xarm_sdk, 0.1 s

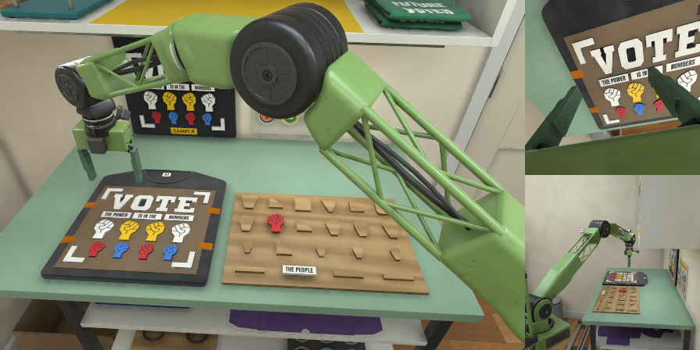R 1080 146 119, 1 0 -100, -81 -58 -1, 104. Base. Camera 386 471 648, 48 -64 -61, -79 -61 2
arm.set_servo_cartesian([1080.0, 145.8, 119.2, -179.7, -0.2, -54.6])
arm.set_gripper_position(848)
base.move(0.0, 0.0, 0.0)

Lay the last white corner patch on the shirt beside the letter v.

arm.set_servo_cartesian([1063.4, 149.4, 120.2, -179.9, 0.1, -54.6])
arm.set_gripper_position(850)
base.move(-0.1, 0.0, 0.0)
